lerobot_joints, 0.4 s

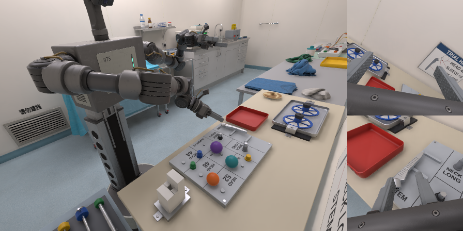R joints 85 -16 -108 87 -57 -63 -36, 554 180 63, 80 32 -51, 49 -83 26, 37. L joints -6 64 59 142 -63 -14 -51, 451 453 376, 98 -20 -7, -16 -92 35, 110. Torso joints 741. Base. Camera 734 -503 489, -48 72 -50, 85 52 -7
{"right_j1.pos": 84.5, "right_j2.pos": -16.0, "right_j3.pos": -108.3, "right_j4.pos": 86.9, "right_j5.pos": -57.2, "right_j6.pos": -62.5, "right_j7.pos": -36.1, "right_grip.pos": 34, "left_j1.pos": -6.5, "left_j2.pos": 63.6, "left_j3.pos": 58.8, "left_j4.pos": 142.1, "left_j5.pos": -63.1, "left_j6.pos": -14.1, "left_j7.pos": -51.3, "left_grip.pos": 100, "t1.pos": 740.7, "forward.pos": 0.0, "left.pos": 0.0, "turn_left.pos": 0.0}

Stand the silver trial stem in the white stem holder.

{"right_j1.pos": 82.3, "right_j2.pos": -17.2, "right_j3.pos": -105.7, "right_j4.pos": 86.5, "right_j5.pos": -59.7, "right_j6.pos": -64.7, "right_j7.pos": -36.9, "right_grip.pos": 34, "left_j1.pos": -6.5, "left_j2.pos": 63.6, "left_j3.pos": 58.8, "left_j4.pos": 142.2, "left_j5.pos": -63.1, "left_j6.pos": -14.1, "left_j7.pos": -51.3, "left_grip.pos": 100, "t1.pos": 740.8, "forward.pos": 0.0, "left.pos": 0.0, "turn_left.pos": 0.0}
